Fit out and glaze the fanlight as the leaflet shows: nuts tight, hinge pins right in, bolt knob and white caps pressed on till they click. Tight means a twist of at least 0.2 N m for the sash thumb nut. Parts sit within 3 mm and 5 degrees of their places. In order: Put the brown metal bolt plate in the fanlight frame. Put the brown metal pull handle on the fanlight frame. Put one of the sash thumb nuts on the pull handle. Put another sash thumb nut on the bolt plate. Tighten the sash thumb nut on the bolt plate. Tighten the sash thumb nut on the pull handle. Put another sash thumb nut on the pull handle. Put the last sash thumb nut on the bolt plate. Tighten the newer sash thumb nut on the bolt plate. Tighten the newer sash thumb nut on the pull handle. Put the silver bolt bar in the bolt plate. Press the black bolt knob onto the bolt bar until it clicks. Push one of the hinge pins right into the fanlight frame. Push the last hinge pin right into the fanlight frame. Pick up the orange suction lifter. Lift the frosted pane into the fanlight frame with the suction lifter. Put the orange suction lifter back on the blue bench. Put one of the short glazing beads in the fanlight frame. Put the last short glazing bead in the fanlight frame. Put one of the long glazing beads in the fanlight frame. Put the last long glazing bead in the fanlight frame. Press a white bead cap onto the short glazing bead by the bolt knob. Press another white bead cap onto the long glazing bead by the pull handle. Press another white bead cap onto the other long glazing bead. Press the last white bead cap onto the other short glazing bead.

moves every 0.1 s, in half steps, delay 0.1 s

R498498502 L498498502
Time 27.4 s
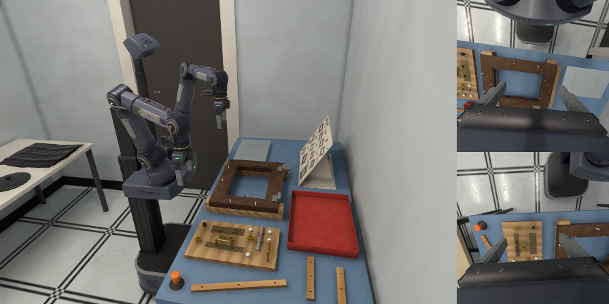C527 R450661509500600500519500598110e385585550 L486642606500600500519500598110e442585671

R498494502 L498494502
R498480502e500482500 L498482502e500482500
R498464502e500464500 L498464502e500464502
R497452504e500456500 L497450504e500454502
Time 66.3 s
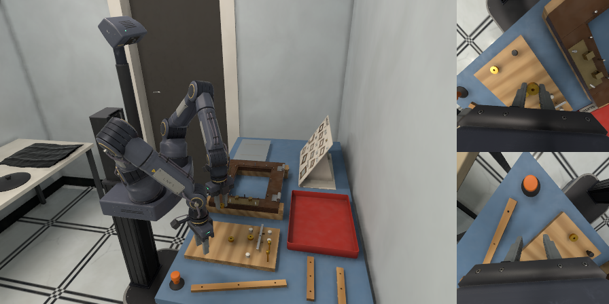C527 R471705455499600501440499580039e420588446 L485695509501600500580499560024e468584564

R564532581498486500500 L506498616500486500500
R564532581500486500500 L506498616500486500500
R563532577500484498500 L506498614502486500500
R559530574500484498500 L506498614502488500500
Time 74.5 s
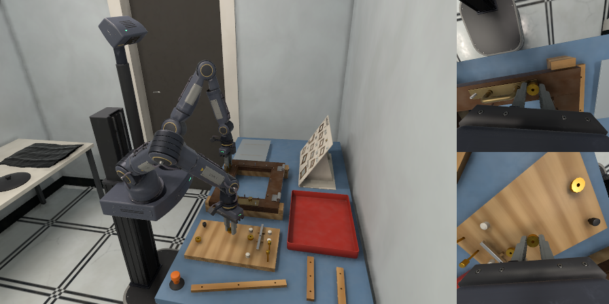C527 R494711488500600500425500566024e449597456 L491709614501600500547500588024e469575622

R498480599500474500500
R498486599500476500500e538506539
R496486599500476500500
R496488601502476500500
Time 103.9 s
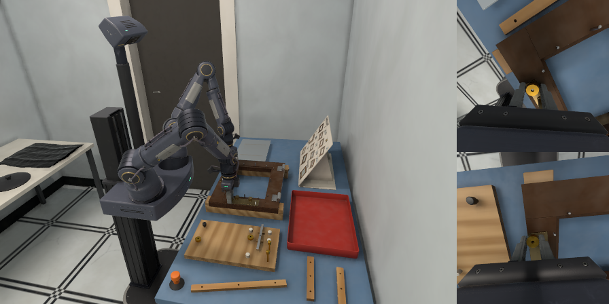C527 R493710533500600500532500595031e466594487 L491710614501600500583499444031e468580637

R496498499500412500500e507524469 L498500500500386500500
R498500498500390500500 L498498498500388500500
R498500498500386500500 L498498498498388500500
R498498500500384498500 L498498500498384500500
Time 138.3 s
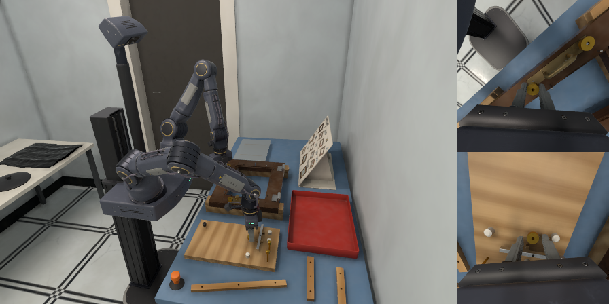C527 R514723483501600500496500600039e461612458 L483704581500600500585500553025e470574610

hold
hold
R498498500500502500473
hold
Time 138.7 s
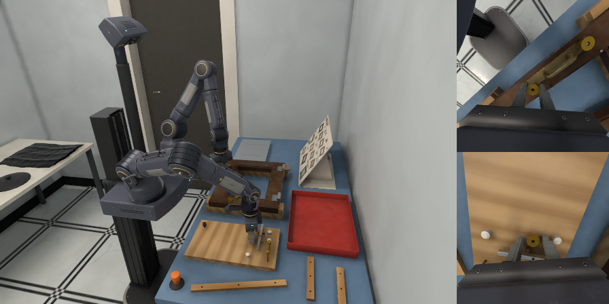C527 R514724483501600500497500600039e461612458 L483704581500600500585500553025e470574610

hold
hold
hold
hold
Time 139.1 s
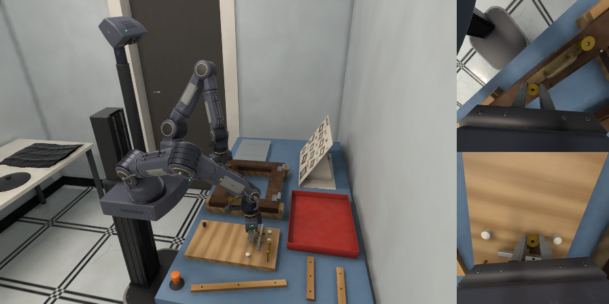C527 R514724483501600500497500600024e461612458 L483704581500600500585500553025e470574610

hold
hold
R500498502
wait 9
L500504500502500498500e511506498
L500508500e515508492
L500510500e514508490
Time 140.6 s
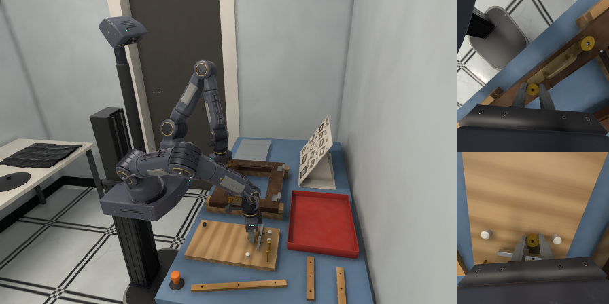C527 R514723483501600500497500600024e461612458 L483705581500600501585499553025e471574610

L498510500e510506489
L498510502e510508489
L498510502e510506489
L498510502e510506489
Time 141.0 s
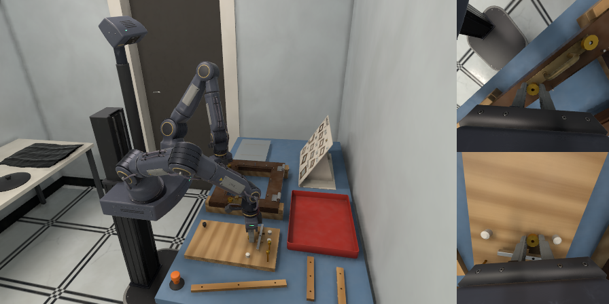C527 R514724483501600500497500600024e461612458 L483707581500600501585499553025e473576607

L498510502e510508487
L498510502e510508489
L498510502e510508489
L498510502e510508487
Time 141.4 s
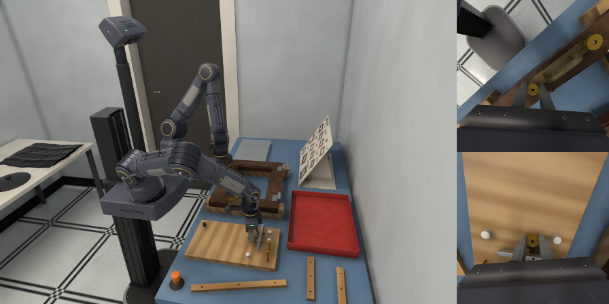C527 R514724483501600500497500600024e461612458 L483709581501600501585499553025e475577606

L498498502
hold
hold
hold
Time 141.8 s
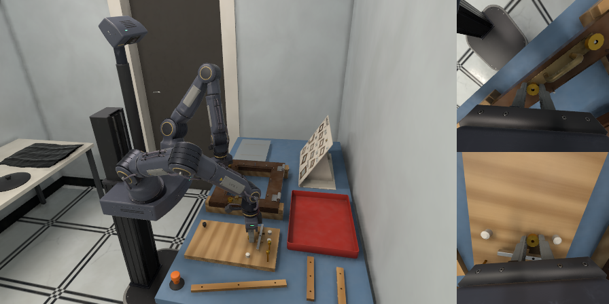C527 R514724483501600500497500600024e461612458 L483709581501600501585499553025e475577605

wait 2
R498476502
R499454506
R504436525
R508430550
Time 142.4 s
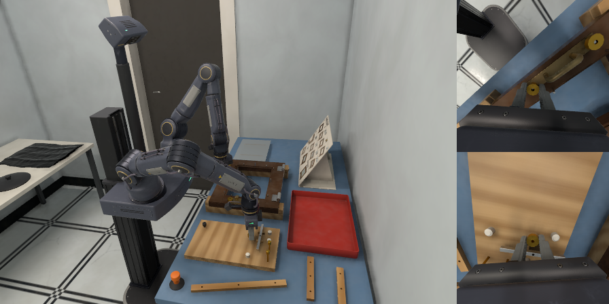C527 R514718484501600500497500600024e459607459 L483709581501600501585499553025e475577605

R512442577500502500500
R515464594500504500500
R520478602500504500500e536504552
R520484604500504500500
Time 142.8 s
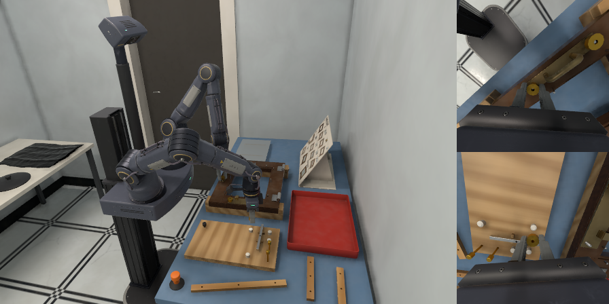C527 R518707501501600500499500600024e464603468 L483709581501600501585499553025e475577605

R518486602500504500500
R517486594
R514488575502502498500
R508492552
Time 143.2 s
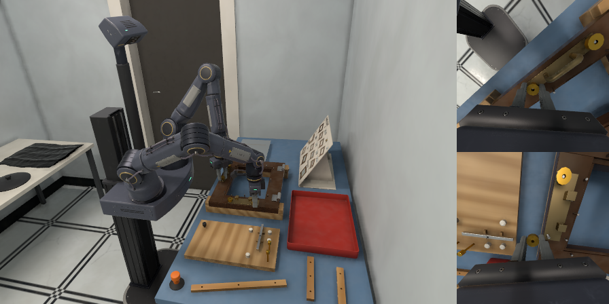C527 R522705522500600500501500600024e470604481 L483709581501600501585499553025e475577605

R504494527500502500500
hold
hold
hold
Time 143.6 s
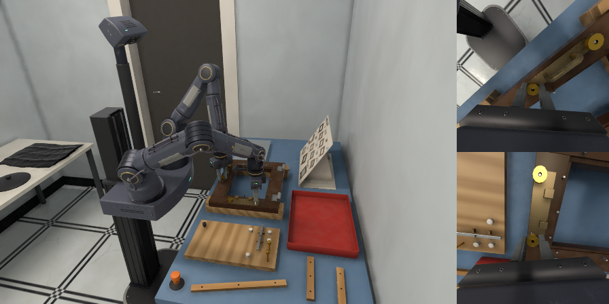C527 R523704527500600500502500600024e471604483 L483709581501600501585499553025e475577605

hold
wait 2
R498502500
R496506497
R496508497
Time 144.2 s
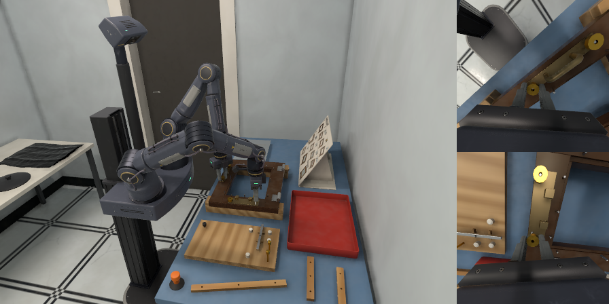C527 R523704526500600500502500600024e471605483 L483709581501600501585499553025e475577605

R498508498
R498510500
R498510500
R498510502
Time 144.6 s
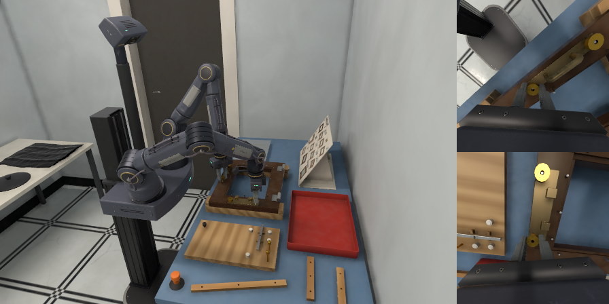C527 R523707526500600500502500600024e472606483 L483709581501600501585499553025e475577605

R498510502
R498508500
R498508500
R498510500
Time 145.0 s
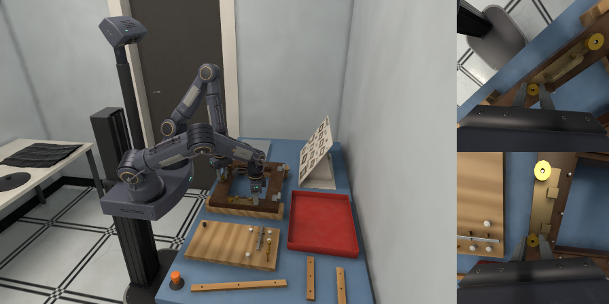C527 R523709526500600500502500600024e472607484 L483709581501600501585499553025e475577605

R498510500
R498498500 L498498500
hold
hold
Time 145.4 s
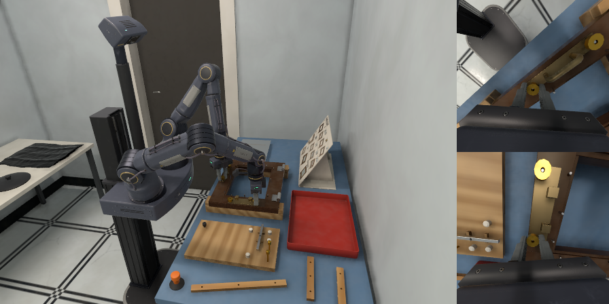C527 R523709526500600500502500600024e472607484 L483709581500600501585499553025e475577605

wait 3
R498500500 L498500500
hold
hold
R498500500500546500500 L498502500500546500500
R498500500500594500500 L498502500500592500500
R498500500500614500500 L498502500500614500500
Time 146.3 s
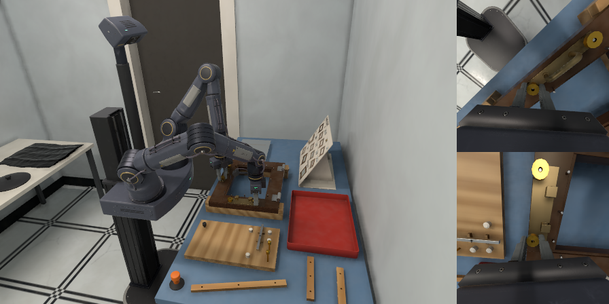C527 R523709526500600500525500597024e472605486 L483709581501600501595499532025e476578608

R498500502500612498500e498484524 L498502500500614500500
R498500502500614498500 L498502500502616500500
R498500502502614500514 L498502500502616500500
R498500502502614498507 L500502500500616502500
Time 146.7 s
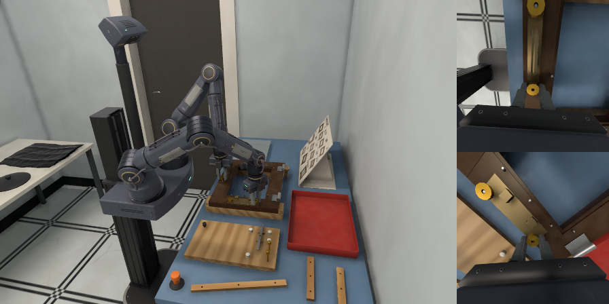C527 R522709526500600499588500547024e471601492 L483709581501600501588500452025e478580614

R500500502502598498500 L500500500500616502500
R500500502500522500500 L500500500500616500500
R498500500500438500500 L500502500502616500515
R498500498500394500500e504520462 L500502500502614500507
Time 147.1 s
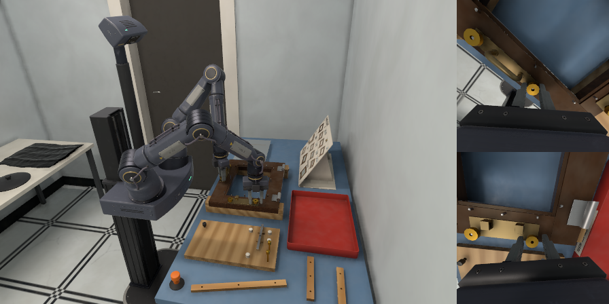C527 R522709526500600500599500510031e471600495 L483709581500600500523500403025e480583620

R498498498500386500500 L500500500500598500500
R498498500500388500500 L500500500500522500500
R498498502500386498500 L498500500500438498500
R498498500498386498500e505524468 L498500500500394498500
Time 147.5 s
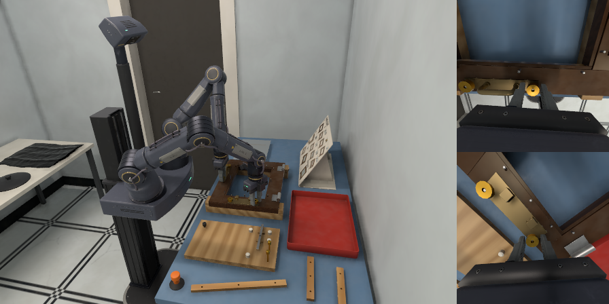C527 R523709526500600500560500580031e472604487 L483709581500600500485500401032e480584621

R498498500498402500486 L496498497500388500500
R498500500500480502500 L498498500500386500500
R498500500500564500500 L498498500498386498500
R498498500500606498500 L498500500498384498500e493490479
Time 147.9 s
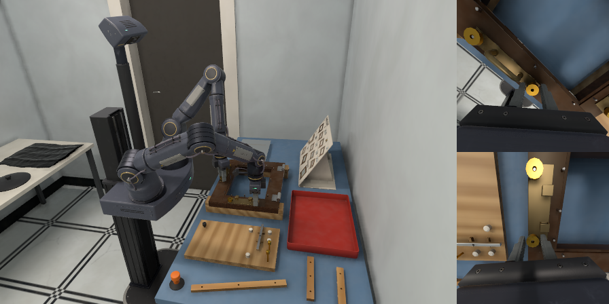C527 R523710526500600500525500597031e472605486 L483709581500600501562500422032e479581616

R498496500500614498500 L498500500500386500500
R498496502502614500500 L498500500500388500500
R498496502502612500508e498486526 L498498500500388500500
R498496502502614498500 L496498501498386500500
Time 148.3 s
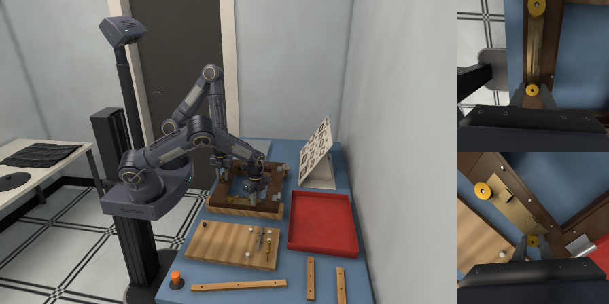C527 R522710526500600500589500546023e471601492 L483710581501600501600499494032e477579610

R500496502500598498500 L498500500498402500486
R500496502500522500500 L498500500500480500500
R500498502500436500500 L498500500502564500500
R498500498500394500500e506522461 L498500500502606500500
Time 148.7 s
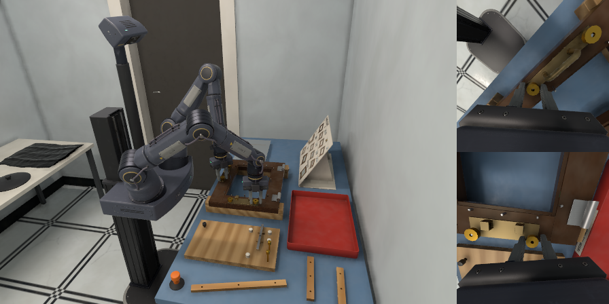C527 R522709526500600500600500509031e471600495 L483709581500600500595500532026e476578609

R498500500500384500500 L498500500500614500500
R498498500500386500500 L498500500500614500500
R498498500500386500500 L498500500500614500493
R498500500500386500500e503524468 L500500500502614500500
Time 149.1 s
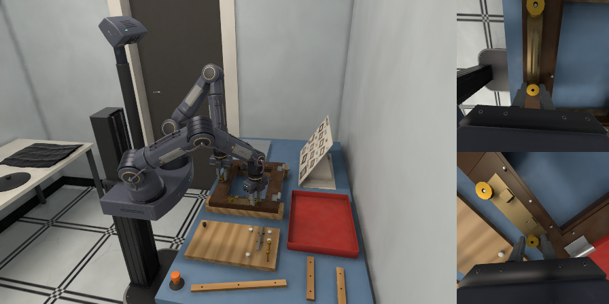C527 R523709526500600500560500580031e472604487 L483710581501600500588500452024e479581615

R498500500500400500486 L500500500502616500500
R498500500500478500500 L500500500500616500500
R498498500500562500500 L500498500500616500514
R498498500500606500500e498482524 L500498500500614500507
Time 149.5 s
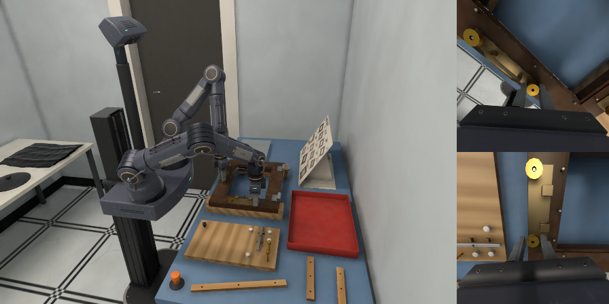C527 R523710526500600500526500597026e472605486 L483710581500600500522500402024e480584621

R498498500500612498500 L500498500500598500500
R498498500500614500500 L498500500500520500500
R498498502500616500506e497484530 L496500499500436500500
R500498502500614498500 L498498500500394500500
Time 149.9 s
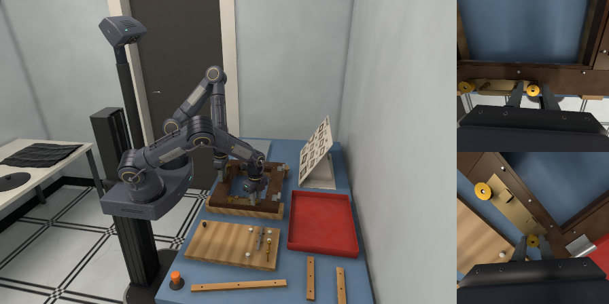C527 R522710526500600500588500547025e472601492 L483710581500600500484500401034e481584621

R500498502500600498500 L498498500500386498500
R500498502500520498500 L498500500500388498500
R498498500500438500500 L498500500498384500500
R496498497500392500500 L498498500498384500500e493490483
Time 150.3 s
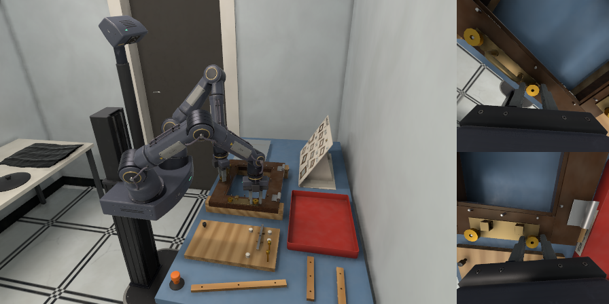C527 R523709526501600500600499510031e471600494 L483710581500600501562500422031e479581616

R498498498500386500500 L498498500500388500500
R498498500500384500500e506526464 L496498499500386500500
R498500500498386500500 L498500498500386498500
R498500500498388500500 L498500500500388498500
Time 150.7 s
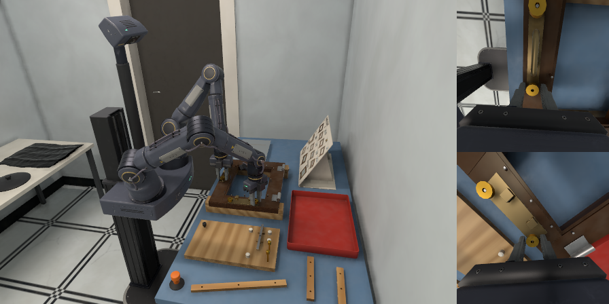C527 R523709526500600500559500581031e472604487 L483709581501600500600500494031e477579610

R498498500500396500500e504524472 L498498500500394500500
R498498500500434500500 L496498499500432500500
R498500498500474500500 L498500500500474500500
hold
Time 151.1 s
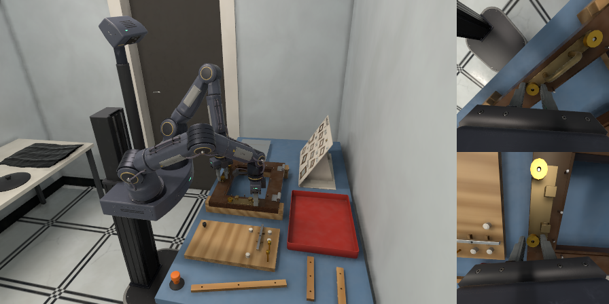C527 R522709526500600500503500600031e473607483 L483709580501600501585499553031e475577606

hold
R498498502500546500487 L498498500500548500486
R498498500500592500500 L498498500500594500500
R498498500500614500500e498480526 L498500502500614500500
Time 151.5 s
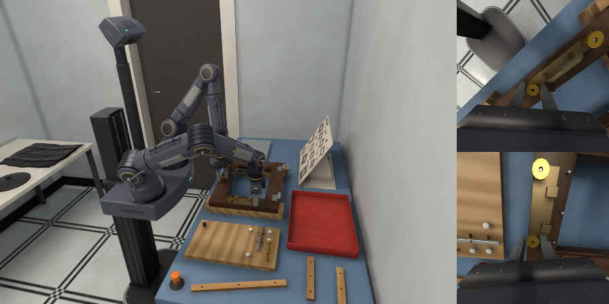C527 R522710526500600500524500597031e472606486 L483709580501600500594499533030e476578609

R498498500500616498500 L498500502502614500500
R498498502500614498500 L498500500502614500500
R498498502500614500507e498486528 L500500500500614500500
R500498502502614500500 L500500500500614500500
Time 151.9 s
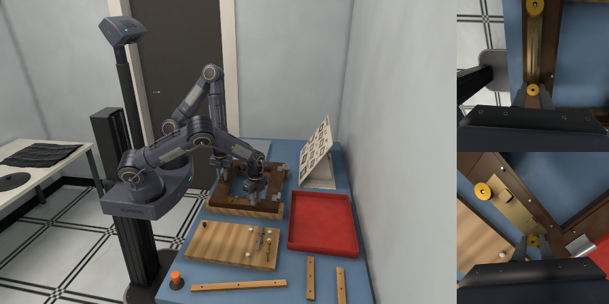C527 R522710526500600499589500547024e472601492 L483709581501600501587500451023e479581615

R500498502502598498500 L500500500500614500500
R500498500500520498500 L500500500500612500500
R498500500500436500500 L500500500502614500515
R496500497500394500500 L500500500502612500508
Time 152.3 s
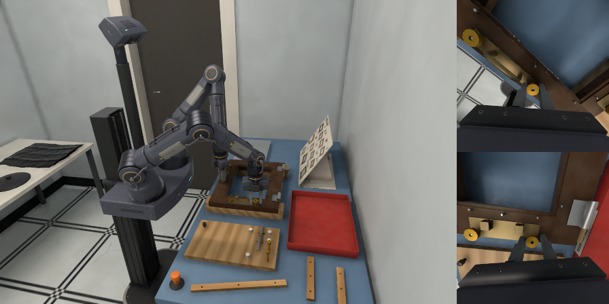C527 R523709526501600500599499510031e471601494 L483710581501600500522500402023e480584620

R498498498500388500500e506522464 L500500500500596500500
R498498500498388500500 L498500500500520500500
R498500500498388500500 L498500500500436500500
R496500499500384500500e505526468 L498498500500394500500
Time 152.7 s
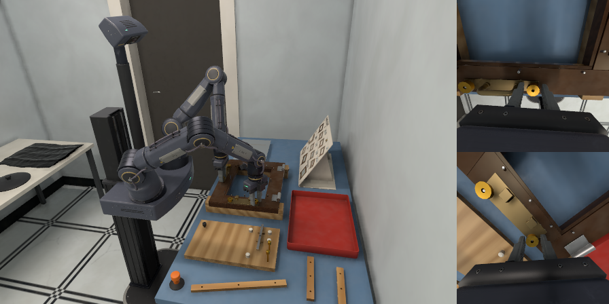C527 R523709526501600500560500580031e472604487 L483710581500600500483500401031e481584621

R496498499500400500486 L498498498500384500500e495492483
R498498500500478500500 L498498498500384498500
R498498500500564500500 L498498500500386498500
R498498500500608500500 L496498501500384500500
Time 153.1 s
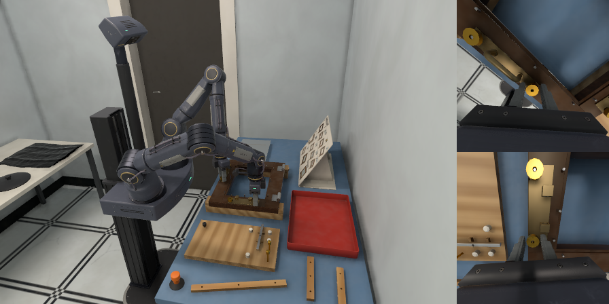C527 R522710526500600500525500597029e472606486 L483710581501600501562500422031e479582617

R498498500500614500500e498482528 L496500501498386500500
R498498500500612500500 L498500500498388498500
R500498502500612498508 L498500498500388500500
R500498502500616500500e497484532 L498500500500384500500
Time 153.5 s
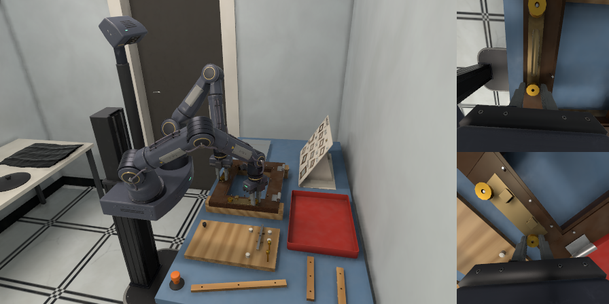C527 R522710526500600500589500547023e471601492 L483710581501600500600499494031e477579610

R500498502502598500500 L498500502500402500486
R498498500500522498500 L498498500500478500500
R498498500500436498500 L498498500500564500500
R498498500500394500500 L498500500500606500500
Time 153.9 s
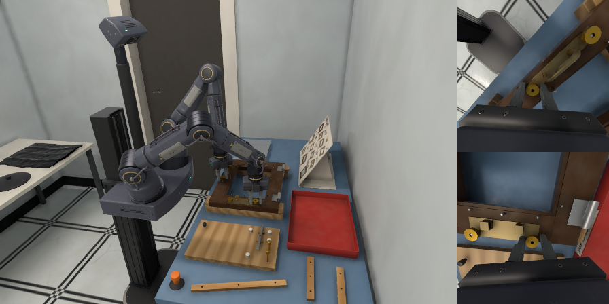C527 R522709526501600500600499509031e471600494 L483710581500600500595499533026e477578609

R498500500498384500500e506524462 L498500500502616500500
R498500500498386500500 L498500500502616500500
R498500500500386500500 L500500500500614500492
R498498500500388500500 L500500500500612500500
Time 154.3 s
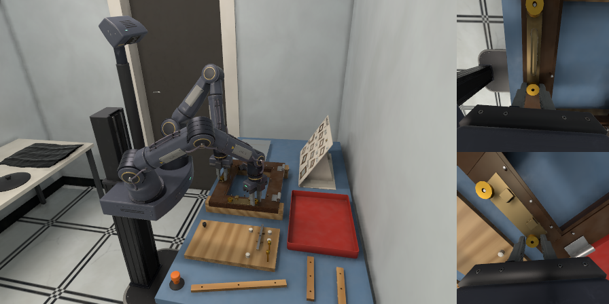C527 R523710526501600500560500580031e472605487 L483710581501600501588500452025e479581615

R498498500500402500486 L500500500502614500500
R498500500500480500500e501508492 L500500500502612500500
R498500500500562500500 L500500500502614500514
R498498500500606500500 L500500500500614500506
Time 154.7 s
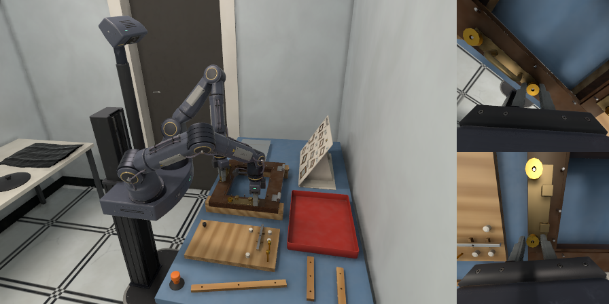C527 R522710526500600500525500597026e472606485 L483710581501600500523500403025e480584620

R498496500500614500500e498482528 L500500500500598500500e510516524
R500496500500616500500 L500500498502522500500
R500496500500612500506 L500500498500436500500
R500496500500614500500 L500500498500394500500
